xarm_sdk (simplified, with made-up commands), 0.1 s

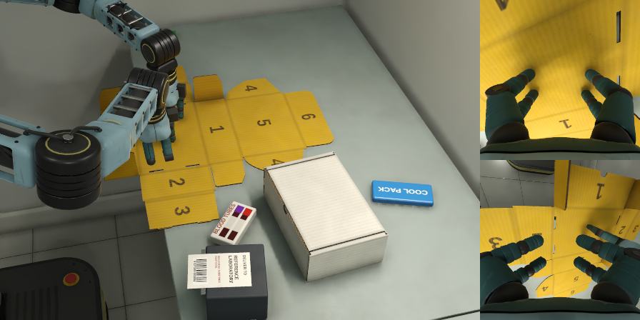R 429 -65 101, 1 35 -94, -5 94 35, 40, tips 19 -28 112, 19 28 112, -19 28 112, -19 -28 112. L 476 99 17, 0 0 -100, 37 93 0, 72, tips 19 44 131, 19 -44 131, -19 -44 131, -19 44 131. Base. Camera 386 -1104 1003, 16 72 -68, 97 -22 -1
right.set_servo_cartesian([428.6, -64.9, 101.4, 159.7, 1.6, -177.3])
right.set_gripper_position(302)
right.move_thumb(18.5, -28.0, 112.2)
right.move_index(18.6, 28.0, 112.3)
right.move_middle(-18.6, 27.8, 112.0)
right.move_ring(-18.6, -28.1, 112.4)
left.set_servo_cartesian([475.7, 98.9, 16.8, -179.9, 0.1, 158.1])
left.set_gripper_position(546)
left.move_thumb(18.6, 44.1, 131.0)
left.move_index(18.6, -43.9, 131.1)
left.move_middle(-18.6, -43.9, 131.1)
left.move_ring(-18.6, 43.6, 131.0)
base.move(0.0, 0.0, 0.0)

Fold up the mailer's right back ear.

right.set_servo_cartesian([484.7, -90.1, 88.6, 163.2, 0.4, -180.5])
right.set_gripper_position(300)
right.move_thumb(18.5, -27.9, 112.5)
right.move_index(18.6, 27.8, 112.4)
right.move_middle(-18.6, 28.4, 112.2)
right.move_ring(-18.6, -28.4, 112.2)
left.set_servo_cartesian([475.6, 99.3, 6.6, -180.0, 0.1, 158.2])
left.set_gripper_position(553)
left.move_thumb(18.5, 43.8, 131.2)
left.move_index(18.6, -44.9, 132.1)
left.move_middle(-18.6, -45.0, 131.7)
left.move_ring(-18.6, 43.8, 131.6)
base.move(0.0, -0.1, 0.0)
